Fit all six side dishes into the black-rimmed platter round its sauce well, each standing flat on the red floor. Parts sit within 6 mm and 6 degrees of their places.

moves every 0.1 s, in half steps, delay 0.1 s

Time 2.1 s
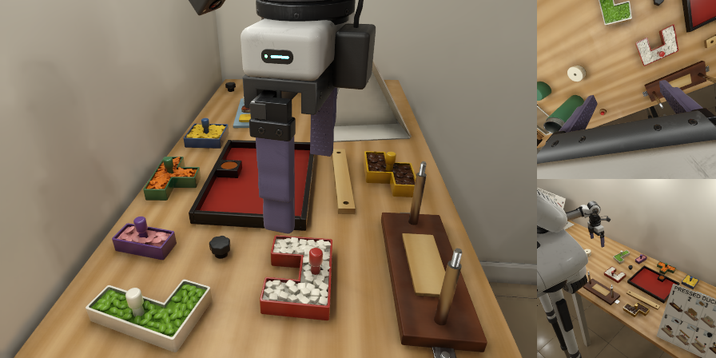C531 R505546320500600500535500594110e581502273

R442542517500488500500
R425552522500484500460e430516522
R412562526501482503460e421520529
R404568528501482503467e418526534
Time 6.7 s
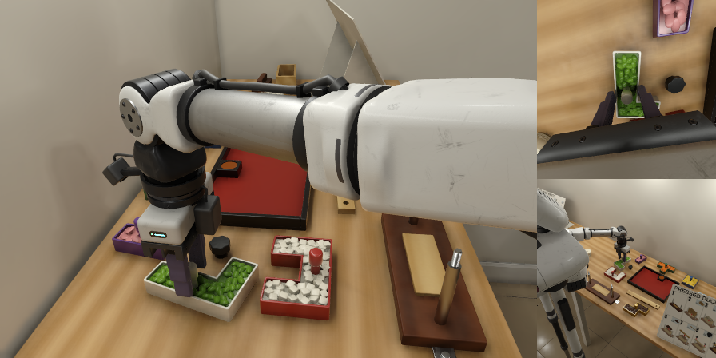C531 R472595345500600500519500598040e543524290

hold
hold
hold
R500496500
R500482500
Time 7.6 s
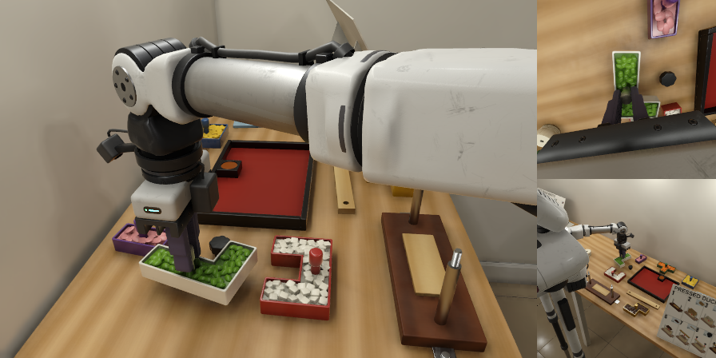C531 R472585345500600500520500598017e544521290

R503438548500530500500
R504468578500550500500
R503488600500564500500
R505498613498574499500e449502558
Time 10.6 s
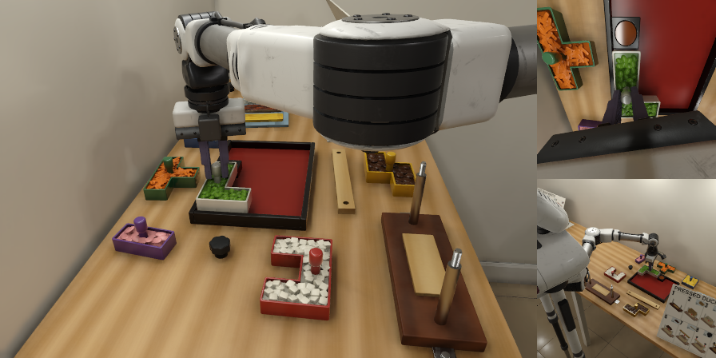C531 R475590402500600501600500509017e520525324

R498508499
R498508499
R500510500
R500506500
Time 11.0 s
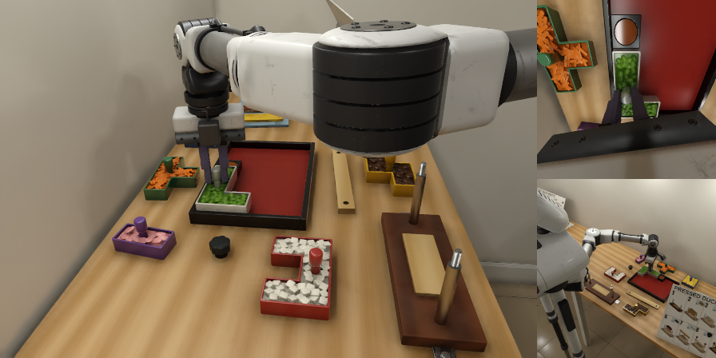C531 R475592402500600501600500508017e520526324

R500502500
hold
hold
R500500500500500500523
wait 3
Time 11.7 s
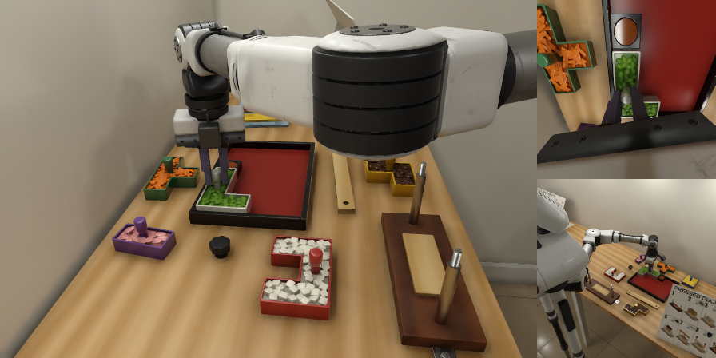C531 R475593402500600501600500508018e520527324

hold
hold
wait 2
R500484500e501486498
R500466500
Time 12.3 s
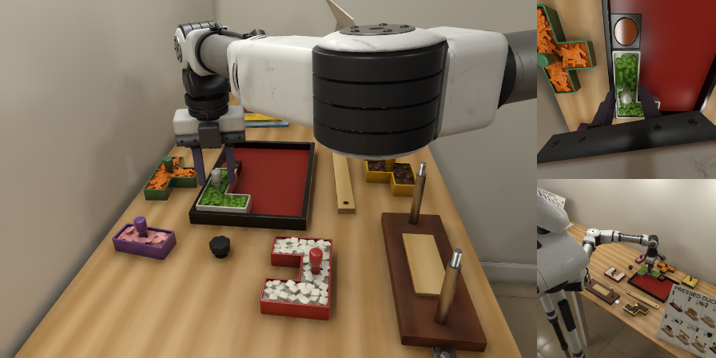C531 R475593402500600501600500508040e520527324

R496446502502496501500
R492440507502490501500
R478452515508478502500e499480506
R467476525515464502500e497492510
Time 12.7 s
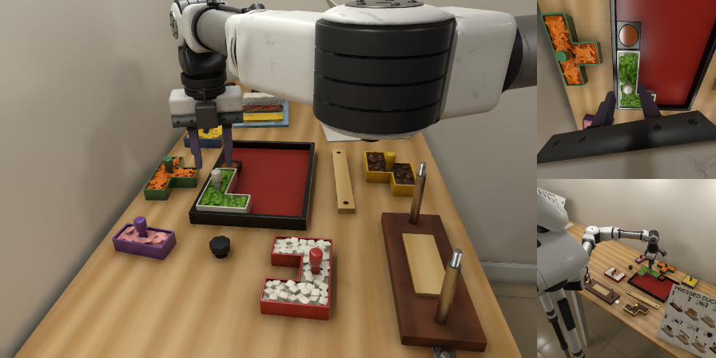C531 R474583403499600501599500511040e520522324

R452492535520448505500
R440498544523438508500
R434500548524432514500
R434500548523430516500e494508519
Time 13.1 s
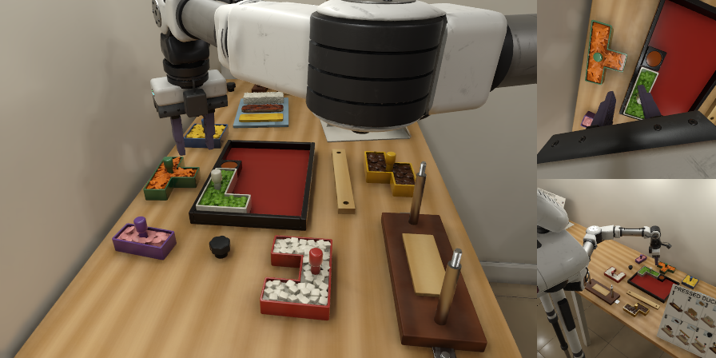C531 R464580410493599513589500545040e519523327

R441504543521438516500
R450508536516448516500
R465514526511464513500
R478514515504478509500
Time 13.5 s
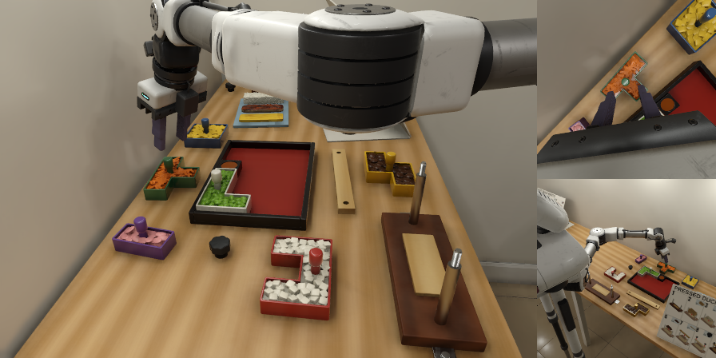C531 R451581418474595520560500580040e517525332

R490510506502490505500
hold
hold
hold
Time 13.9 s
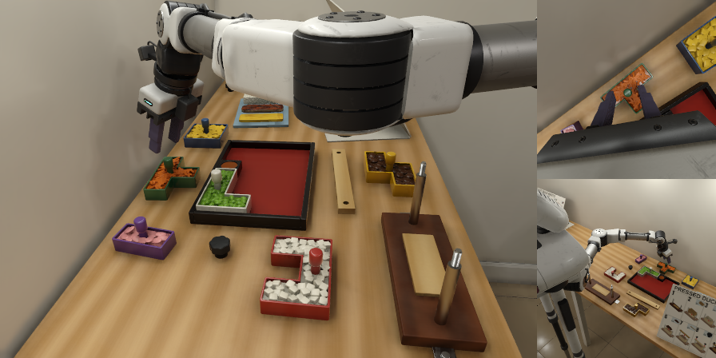C531 R449583420468593519552500586040e517526333

R497510501
R497524501
R499544502e498514503
R500554500
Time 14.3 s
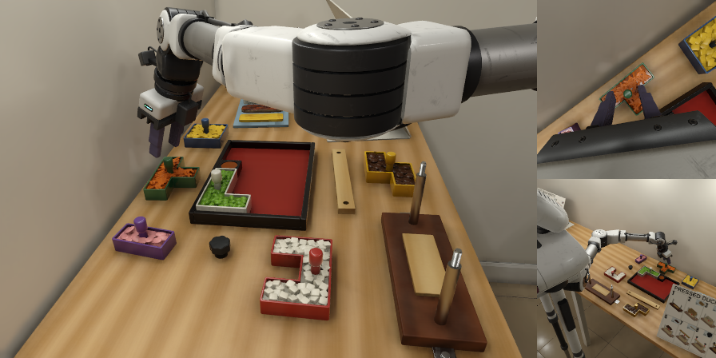C531 R448586421468593519552500585040e516527334

R500546500
R500532500
R500516500
hold
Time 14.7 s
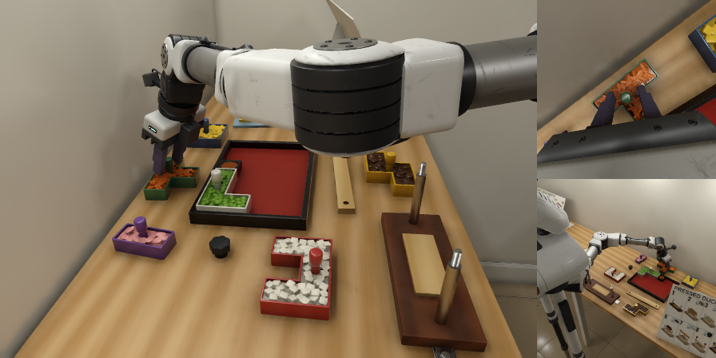C531 R448595420468593519552500585040e516531334

hold
R500500500500500500460
hold
hold
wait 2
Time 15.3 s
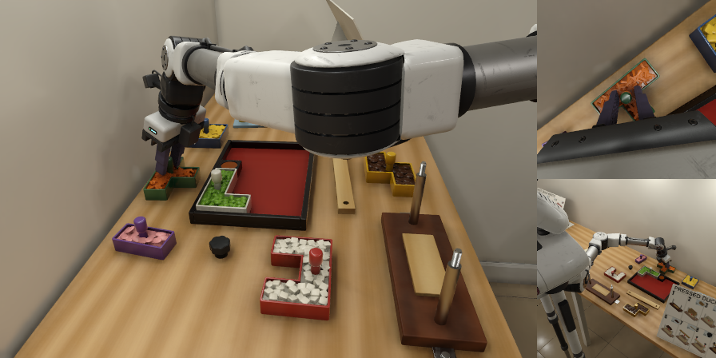C531 R448595421468593519552500585021e516532334

hold
R500496500
R500482500
R502462501
R503432499
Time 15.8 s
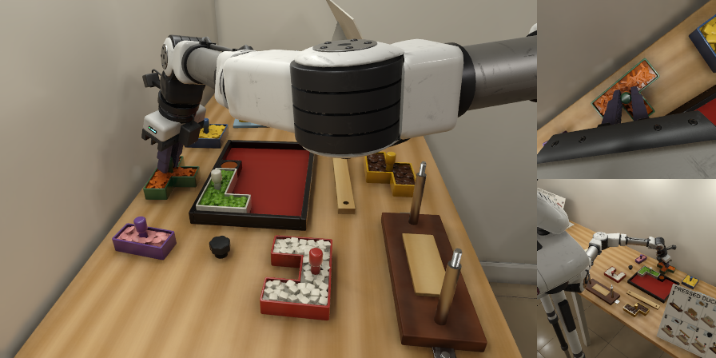C531 R448594421468593519552500585017e516531334

R508410498e503454490
R527414492e507452479
R550436489500502500500e513462466
R579468483501504498500e518474453
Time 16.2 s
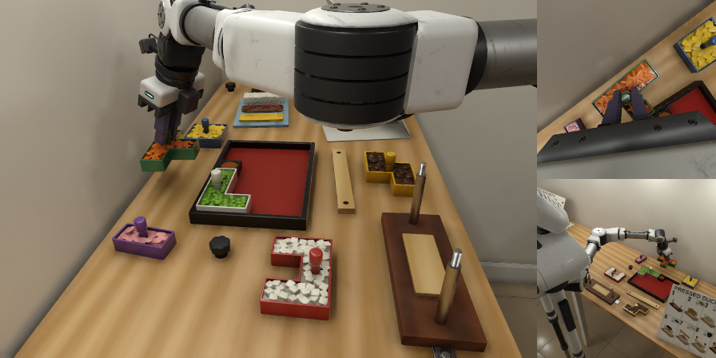C531 R451578420468593519552500585017e517523332

R600486478501506498500e524480442
R615498476500506500500e528492435
R617500477500506500500e527490444
R601502479498506499500
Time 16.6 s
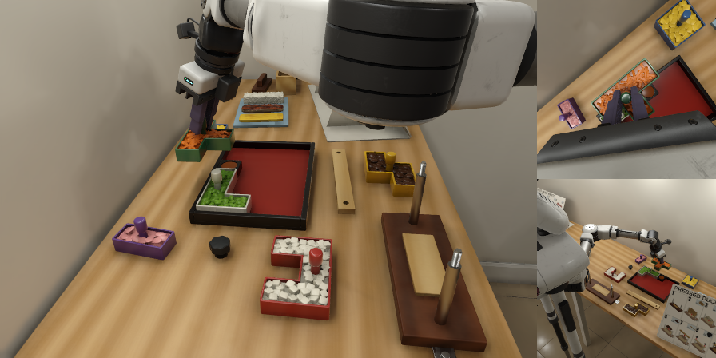C531 R470574416469593521555500584017e522519320

R582508482
R553524488501502498500
R529542493501502498500
R513544498e501516494
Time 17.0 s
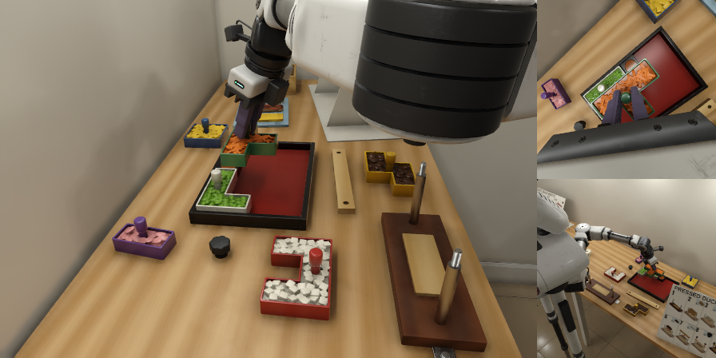C531 R488576412469593521557500582017e526519312

R504534500
R500520500
R500510500
R500504500
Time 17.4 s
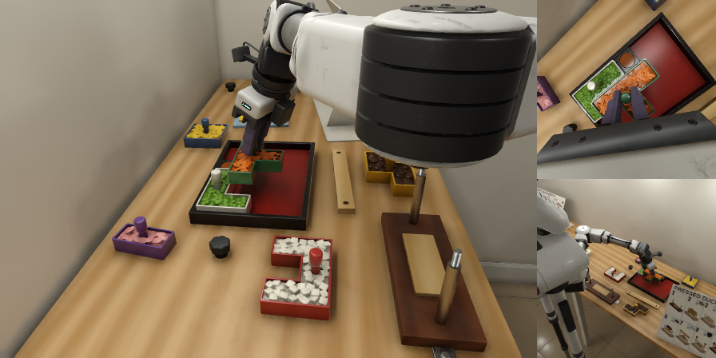C531 R489583412470593521558500582017e526522312

hold
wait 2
R498500499
R497504498
R498508499
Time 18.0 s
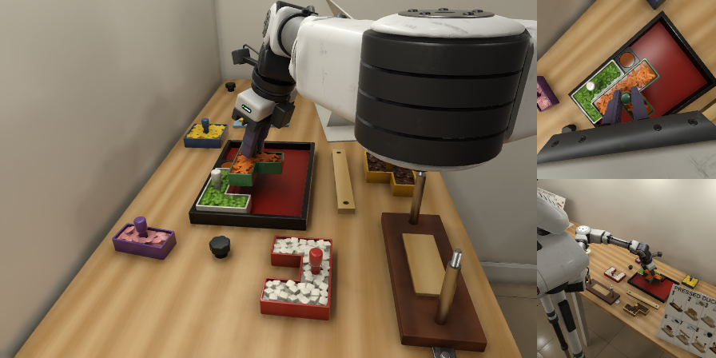C531 R489584412470593521558500582017e526523312

R500510500
R500510500
R500510500
R500510500
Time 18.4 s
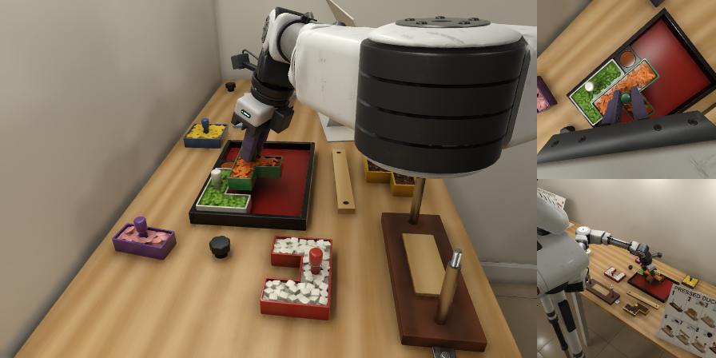C531 R489586412470593521558500582017e526524312

R500510500
R501510498
R501510498
R500508500
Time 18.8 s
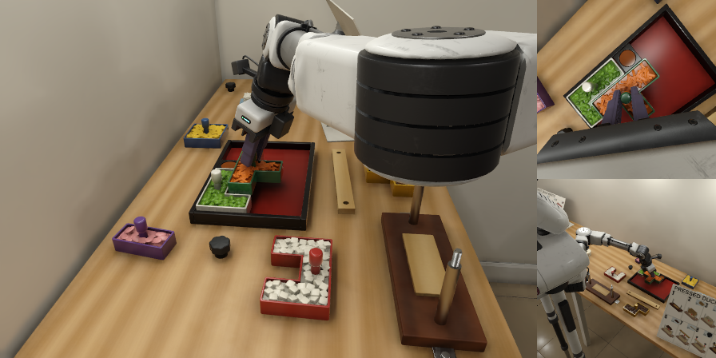C531 R489589412470593521558500582017e526525312

R499508502
R498510499
R498510499
R498510499
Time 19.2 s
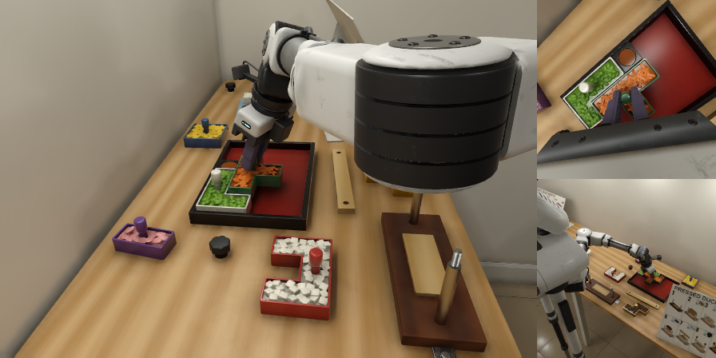C531 R489591412470593521558500582017e526527312

R500510500
R500508500
hold
hold
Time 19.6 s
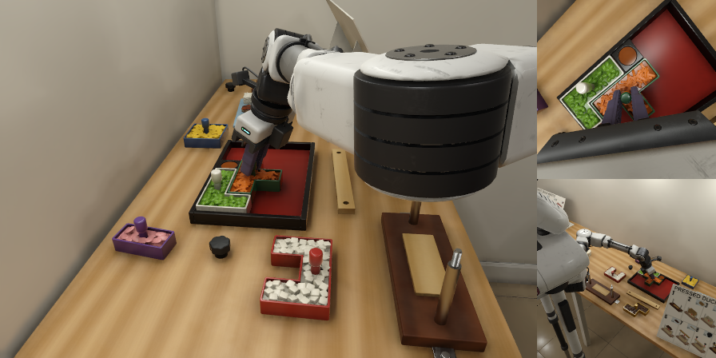C531 R488593412470593521558500582017e526528312

R500500500500500500523
hold
hold
hold
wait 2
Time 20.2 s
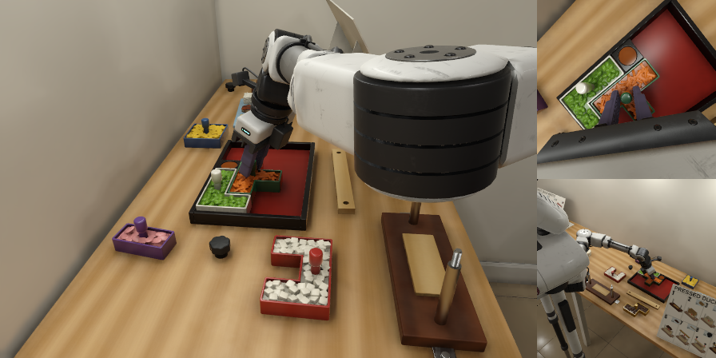C531 R488593412470593521558500582031e526528312

hold
hold
R500480500
R499458497e502472501
R492442491498494499500e503458499
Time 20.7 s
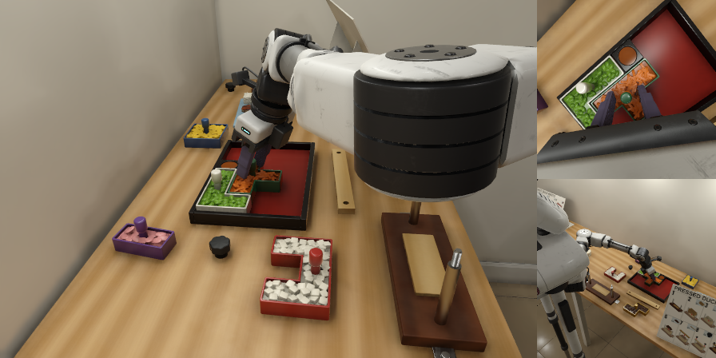C531 R488592412470593521558500582040e526528312

R481438480499488497500
R460456461497474494500
R439484438494460490500
R421498421495446488500e504490493
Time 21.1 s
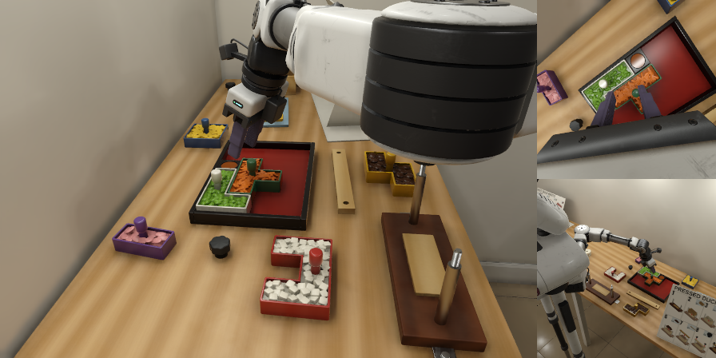C531 R484580407470594517549500587040e527521311

R410500407496438486500e503492495
R406500403497436485500e497496505
R405502404498436483500e493502512
R413504414499442486500e491502516
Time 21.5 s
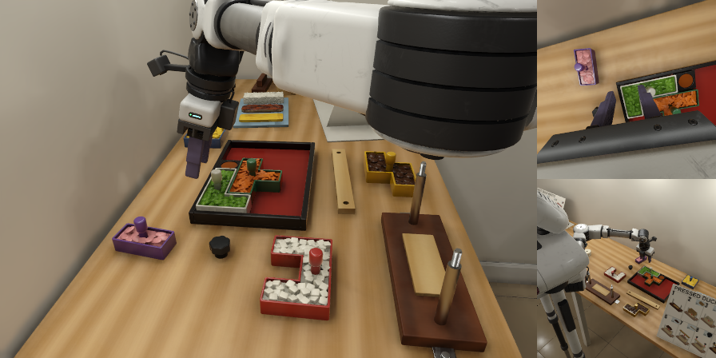C531 R466580389476597503509500600040e527520310

R425506425500450488500e490504517
R448512445502464492500e489508515
R468516468500478496500
R486514485499490497500
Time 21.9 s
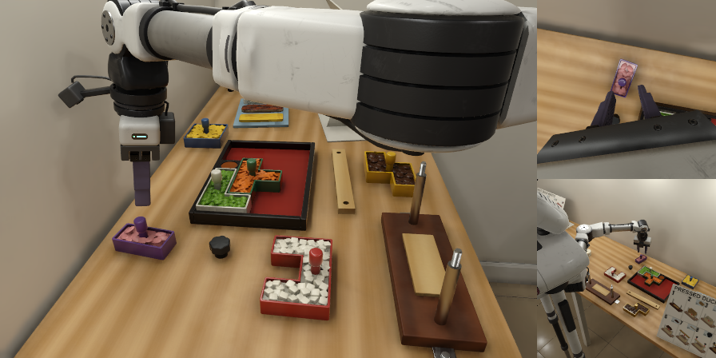C531 R451581373486599496472500596040e525521313

R496506495500496500500
R500500500
hold
hold
